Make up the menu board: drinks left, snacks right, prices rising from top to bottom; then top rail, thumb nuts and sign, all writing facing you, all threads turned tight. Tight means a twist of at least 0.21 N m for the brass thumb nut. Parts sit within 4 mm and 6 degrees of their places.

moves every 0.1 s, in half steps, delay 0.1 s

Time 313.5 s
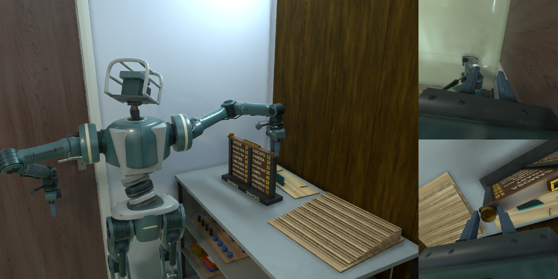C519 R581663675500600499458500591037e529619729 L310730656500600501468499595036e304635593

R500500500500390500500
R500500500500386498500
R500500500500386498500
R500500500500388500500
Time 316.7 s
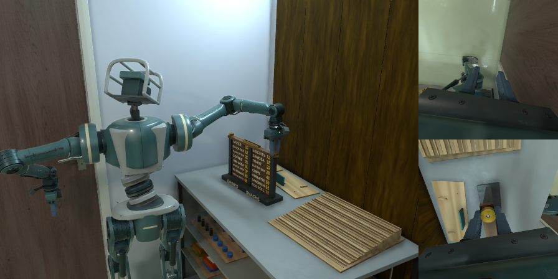C519 R581663675500600500421500439027e528613729 L310730656500600501468499595036e304635592

R500500500500516500500
R500500500500530500500
R500500500500534500500
R500500500500534500500
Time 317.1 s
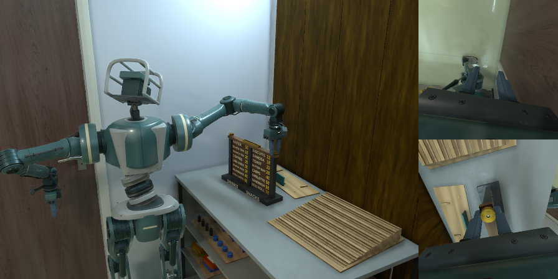C519 R581663675500600500413500451027e528614729 L310730656500600501468499595036e304635592

R500500500500536500500
R500500500500536500500
R500500500500534500500
R500500500500534500500
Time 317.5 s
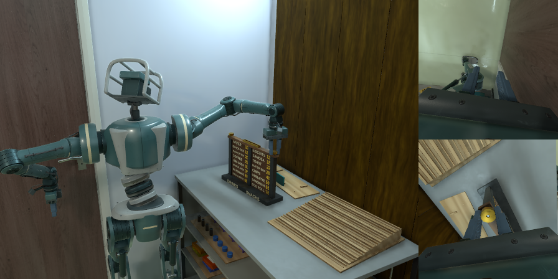C519 R581663675500600499403500476027e528615729 L310730656500600501468499595036e304635592

R500500500500534500500
R500500500500534500500
R500500500500534500500
R500500500502534500500
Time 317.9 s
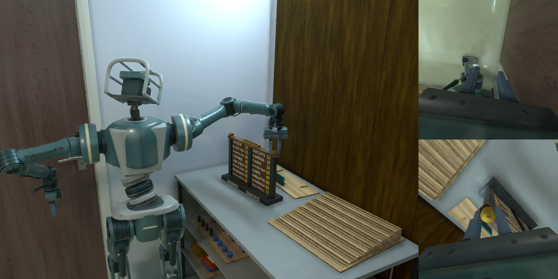C519 R581663675500600499400500502027e528615729 L310730656500600501468499595036e304635592

R500500500502534500500
R500500500500534500500
R500500500500534500500
R500500500500534500500
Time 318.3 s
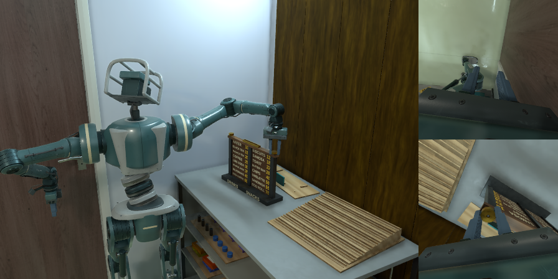C519 R581663675500600500405500532027e528616729 L310730656500600501468499595036e304635592

R500500500500534500500
R500500500500534500500
R500500500500534500500
R500500500500536500500
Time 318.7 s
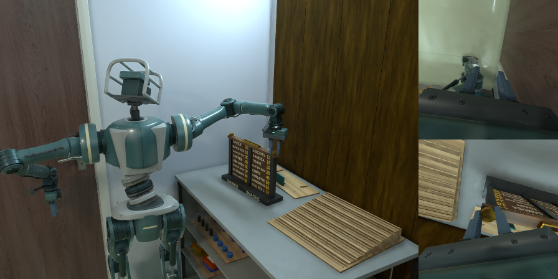C519 R581663675500600499415500552027e528617729 L310730656500600501468499595036e304635592

R500500500500500500500
hold
hold
hold
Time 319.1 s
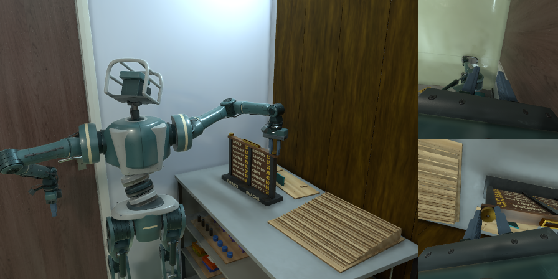C519 R581663675500600499417500556027e528617729 L310730656500600501468499595036e304635592

hold
R500500500500500500500
R500500500500510500500
R500500500500520500500
R500500500500516500500
hold
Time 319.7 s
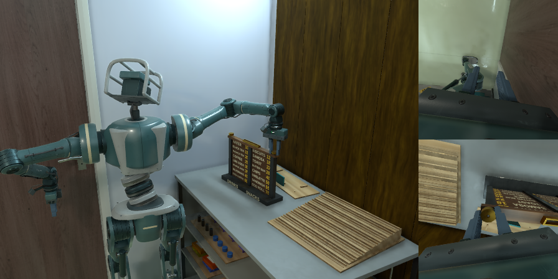C519 R581663675500600499421500561027e528617729 L310730656500600501468499595036e304635592

hold
R500500500500508500500
R500500500500514500500
R500500500500516500500
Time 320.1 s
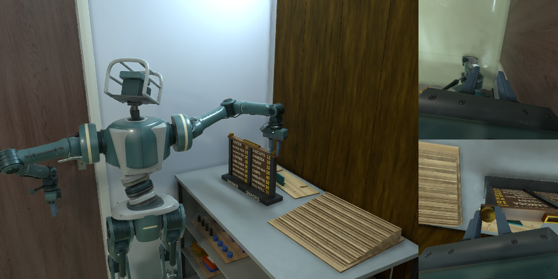C519 R581663675500600499424500564027e529617729 L310730656500600501468499595036e304635592

R500500500500516500500
hold
hold
R500500500500506500500
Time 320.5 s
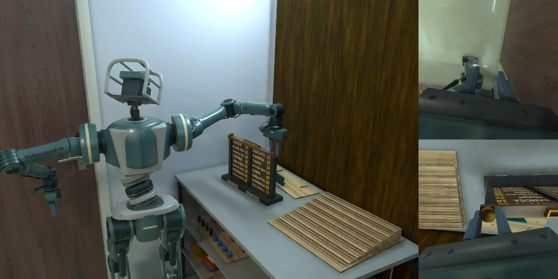C519 R581663675500600499429500571027e529618729 L310730656500600501468499595036e304635592

R500500500500510500500
hold
hold
R500500500500502500515
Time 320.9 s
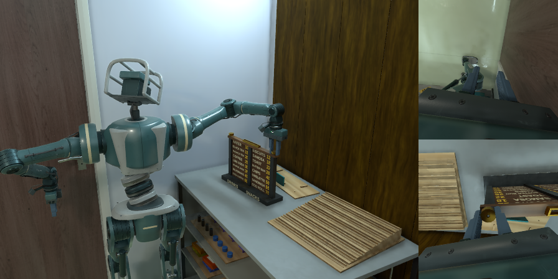C519 R581663675500600499432500573027e529618729 L310730656500600501468499595036e304635592

hold
hold
R500500500500502500500
hold
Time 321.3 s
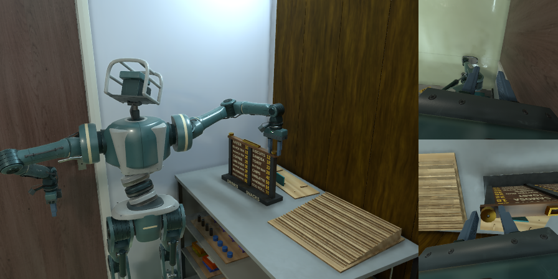C519 R581663675500600499432500574042e529618729 L310730656500600501468499595036e304635592

hold
R500496500
R500474500
R500450502500498500500e501486494
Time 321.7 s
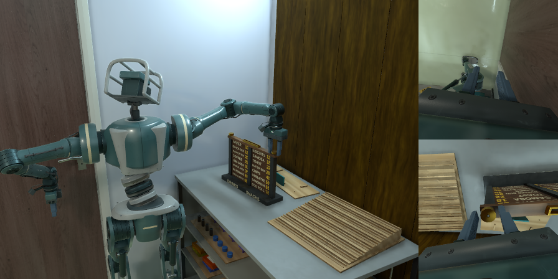C519 R581663675500600499433500574042e529618729 L310730656500600501468499595036e304635592

R505440515498492502500e494466493
R513442532497484505479e485454497
R528466566491470508500e479470508
R542494595486454509500
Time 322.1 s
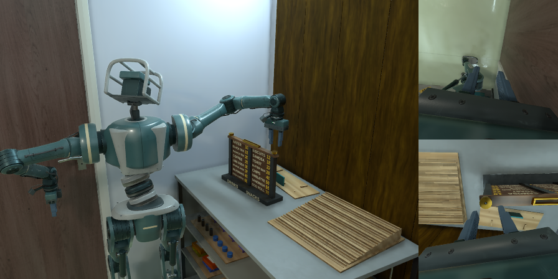C519 R582651679498600498428500570036e527611728 L310730656500600501468499595036e304635592

R547518611486442509500
R543536610487438507500
R533562601491438504500
R523586593494438501500
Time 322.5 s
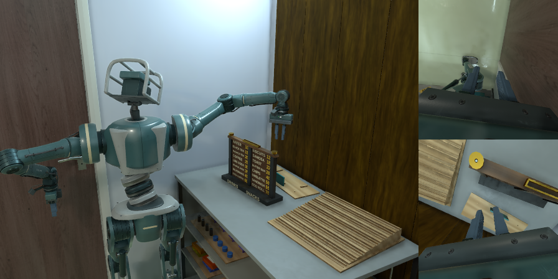C519 R592653701495599486406500535021e524612732 L310730656500600501468499595036e304635592

R515600583498442500500
R509606574500444500500
R506610568502446500500
R507612562502448500500
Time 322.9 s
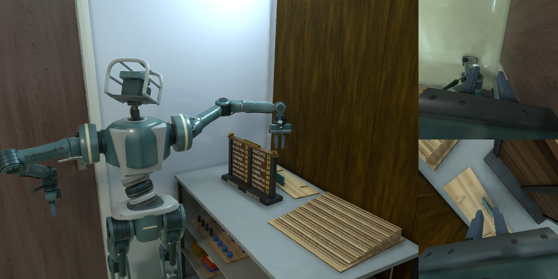C519 R596675720501598481401499490021e520619738 L310730656500600501468499595036e304635592

R507612543500462500500
R506604521500476500500
R505580505502488500500
R505556497
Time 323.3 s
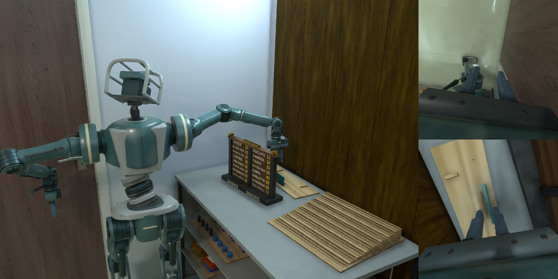C519 R598699730506598483408499460021e520628740 L310730656500600501468499595036e304635592

R501528496
R500508498
hold
hold
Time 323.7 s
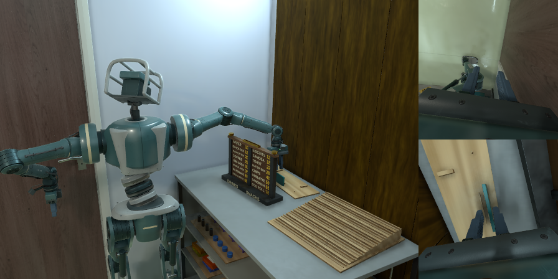C519 R598707730507598484409500459021e522631739 L310730656500600501468499595036e304635592

R500518498
R499536496
R501540496
R500536500
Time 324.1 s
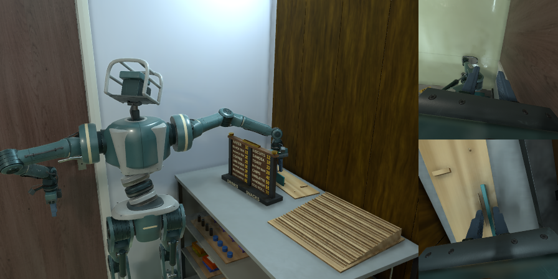C519 R598712729507598484409500459021e523633738 L310730656500600501468499595036e304635592

R500530500
R500528498
R500516500
hold
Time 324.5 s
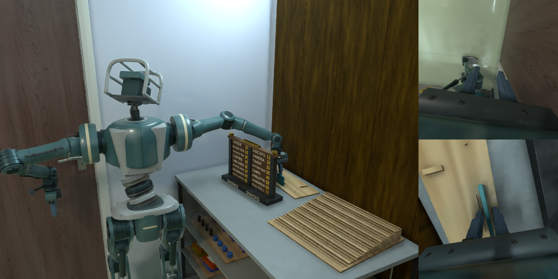C519 R598718729507598484409500459021e524636737 L310730656500600501468499595036e304635592

hold
R500500500500500500479
hold
hold
hold
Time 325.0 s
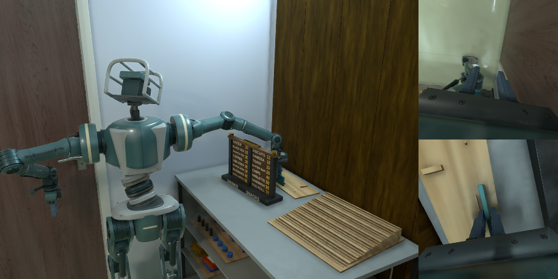C519 R598718729507598484409500459007e524637737 L310730656500600501468499595036e304635592

hold
hold
R500480500
R498458500
R498438502
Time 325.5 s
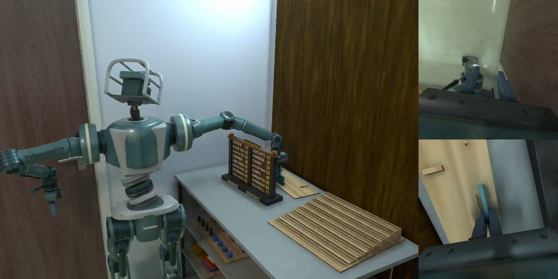C519 R598717729507598484409500459007e524636737 L310730656500600501468499595036e304635592

R500422500500496500500
R496408499500478500500
R491398496500456500500
R487404497500434500500
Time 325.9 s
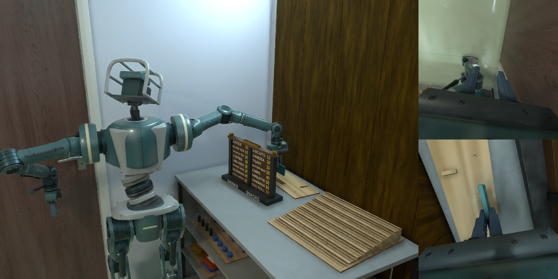C519 R597697729509598485414500448007e518623741 L310730656500600501468499595036e304635592

R485418495498420500500
R483422495498414500500
R483422497500412500500
R481424498500412500500
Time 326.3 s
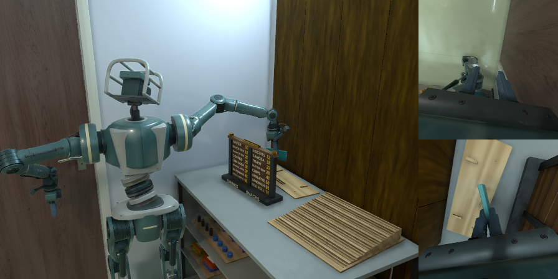C519 R594680728515598491452500412007e512613742 L310730656500600501468499595036e304635592

R481424496498410500500e477426476
R481424496498412500500
R479424496500412500500
R474430495500410500500
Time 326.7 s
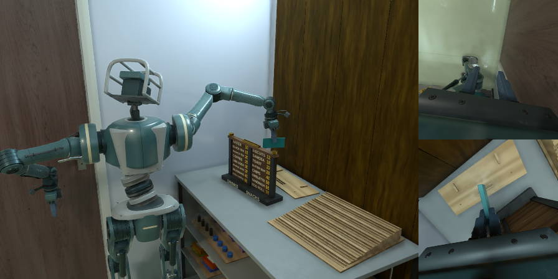C519 R590663728517599502517499401007e507597738 L310730656500600501468499595036e304635592

R469438490500412500500
R465454487500420500500
R460470486500428500500
R458484484498436500500
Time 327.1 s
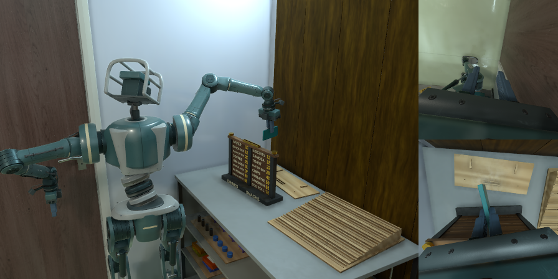C519 R583650725512598513573500432007e503583729 L310730656500600501468499595036e304635592

R458492482498444500500
R458498482500448500500
R457502480500448500500
R455504479500446500500e480482484
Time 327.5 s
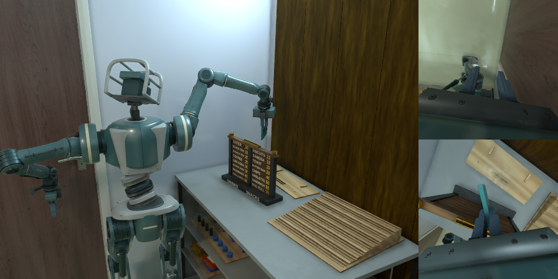C519 R574648722506599516596499471007e498576722 L310730656500600501468499595036e304635592

R455502479500448500500e478488494
R455502479498448500500e478492502
R455502479498448500500e480492500
R455502479500448500500e480496504
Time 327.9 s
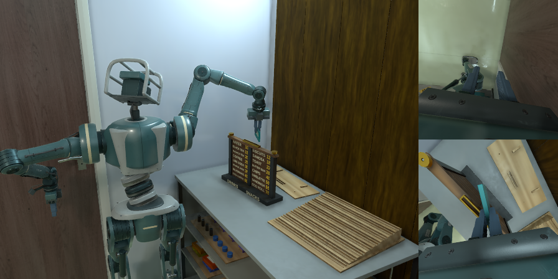C519 R564648717499599517599499511007e493572720 L310730656500600501468499595036e304635592

R457502478500450500500e480494500
R463502481500456500500e483490489
R470500486500464502500
R482500491498480502500
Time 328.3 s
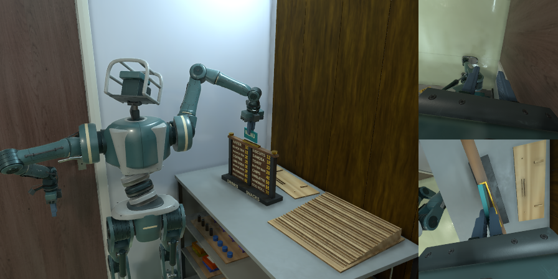C519 R554649712493599515588499547007e488570719 L310730656500600501468499595036e304635592

hold
R500500500500500500500
hold
R502500502500500500500
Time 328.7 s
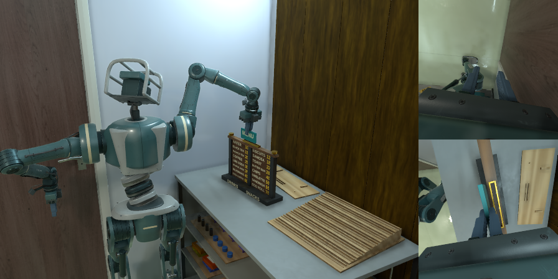C519 R552649711491599514584500555007e487569718 L310730656500600501468499595036e304635592

R512502508493500506500
R521504512486500511500
R526506515482500514500
R523506514484500511500
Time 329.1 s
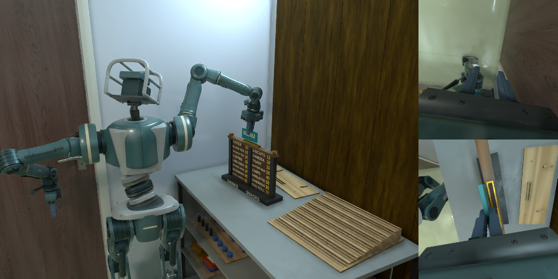C519 R555649713485599507583509554007e493573722 L310730656500600501468499595036e304635592

R514510507491500506500
R505514503
R503512504
R505506503
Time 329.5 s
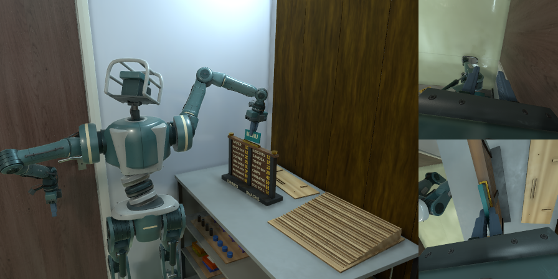C519 R558652715481598501583515554007e497576724 L310730656500600501468499595036e304635592

R503504504
hold
R496506503503500495500
R494506501504500491500
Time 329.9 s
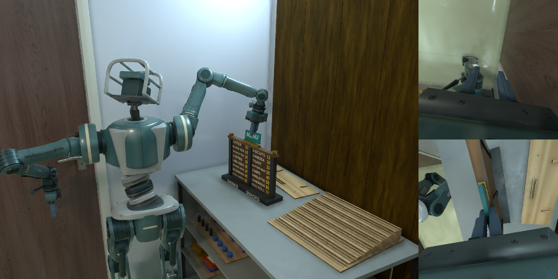C519 R558652715481598502583515554007e497576724 L310730656500600501468499595036e304635592

R492504502504502491500
R492506502504500491500
R496508499506500489500
R495512497506500491500
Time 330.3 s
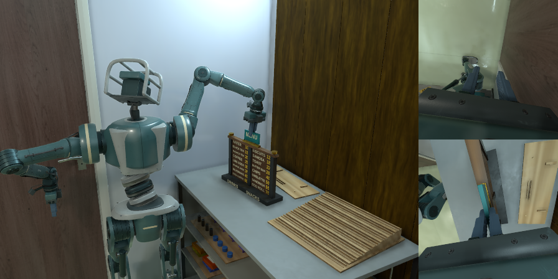C519 R557652715488599507584506554007e492573722 L310730656500600501468499595036e304635592

R497516496509500496500
R499520496510500500500
R501522496507500503500
hold
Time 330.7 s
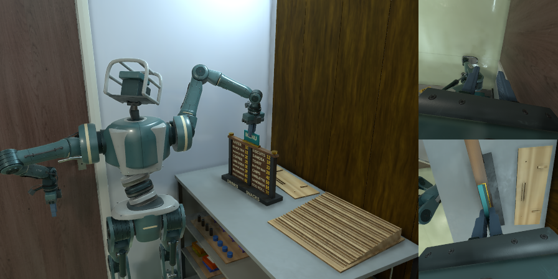C519 R556653715493599514584499554007e492571720 L309731656500600501468499595036e304635592

hold
R502520498
R502516498
R500514498
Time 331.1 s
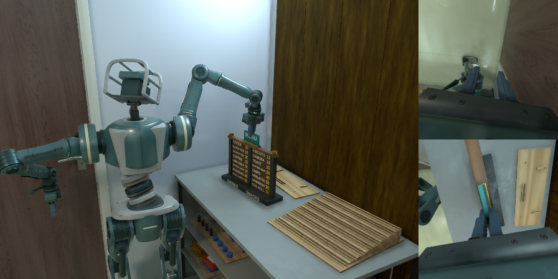C519 R557653715492599514584499554007e492572720 L309731656500600501468499595036e304635592

R500510498
R500508498
R498508498
hold
R500506500500498502500
R500506498
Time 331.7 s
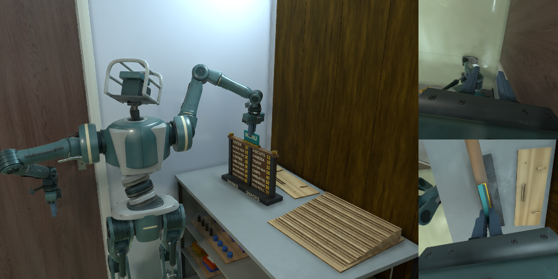C519 R557653715492599514584499554007e491571720 L310730656500600501468499595036e304635592

hold
R500508498502500502500
R498508498
hold
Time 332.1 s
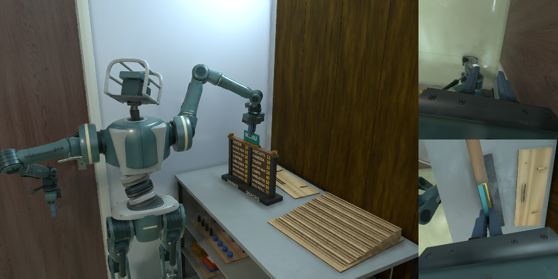C519 R556653715492599514584499555007e491571719 L310730656500600501468499595036e304635592

R498506502
hold
R499508504
R501508504
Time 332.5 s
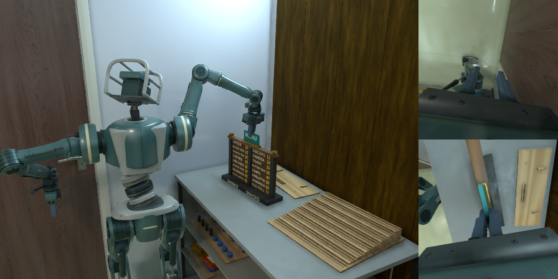C519 R556653715492599514584499555007e491571719 L310730656500600501468499595036e304635592

hold
R503506505
hold
R502508502
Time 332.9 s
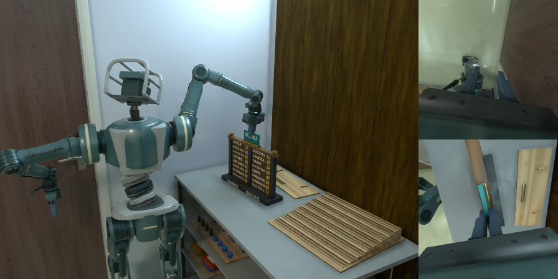C519 R557653715491599513584500555007e492572720 L310730656500600501468499595036e304635592

R502508498
R499506496
hold
R499508494
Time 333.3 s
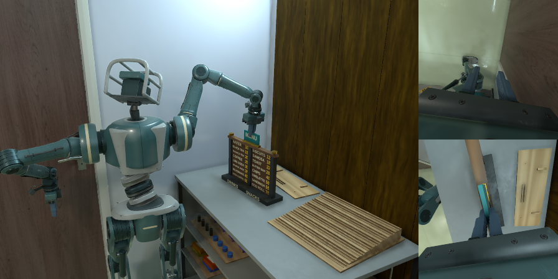C519 R557653715492599514584499555007e492571719 L310730656500600501468499595036e304635592

R498508492
R497506495
R495506497
R494506501
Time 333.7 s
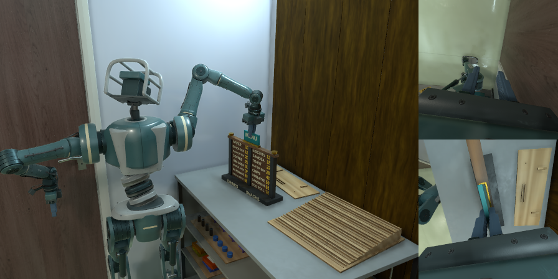C519 R557653714492599514583499555007e492571719 L310730656500600501468499595036e304635592

R492508502
R495508503
hold
R498504502
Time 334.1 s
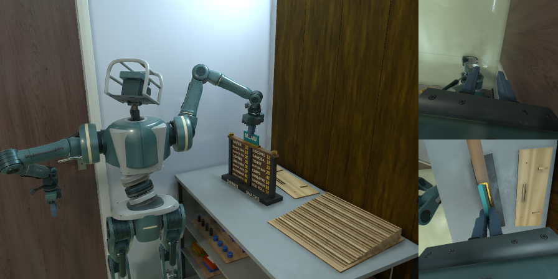C519 R556653714492599514584499555007e491571719 L310730656500600501468499595036e304635592

R498506502
R498508502502498502500
R498508502503498504500
R498508502
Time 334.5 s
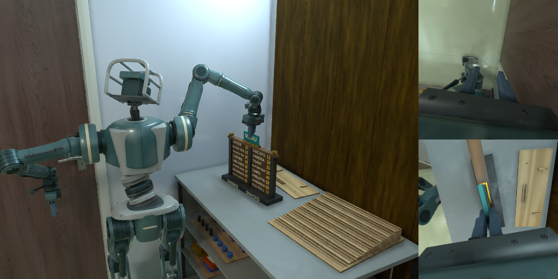C519 R556654714491598515583499555007e493571719 L310730656500600501468499595036e304635592

R498510502502500502500
R498512502502500502500
R498512502503500504500
R498512502503498504500
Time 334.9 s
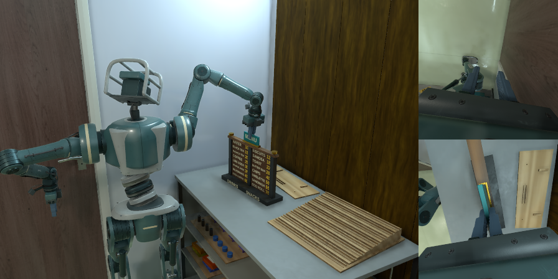C519 R556655714490598516583499555007e493571718 L310730656500600501468499595036e304635592

R498514502
R498516502
R498518502
hold
R498518500501500504500
hold
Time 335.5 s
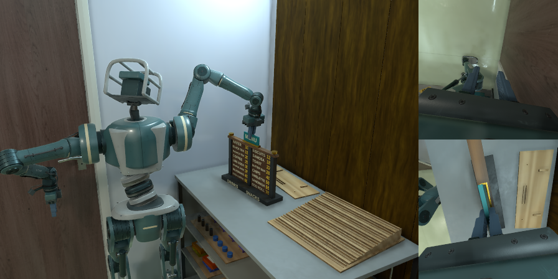C519 R556655714490598516583499556007e494571718 L309730656500600501468499595036e304635592

R498518500500500502500
R500518500498500502500
hold
R502502502500500500500
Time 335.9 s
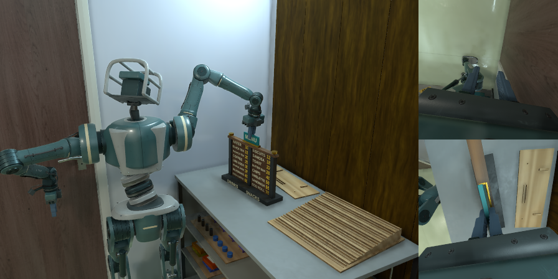C519 R556655714491599515583500556007e493572719 L309730656500600501468499595036e304635592

hold
hold
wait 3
R502506502
R502510502
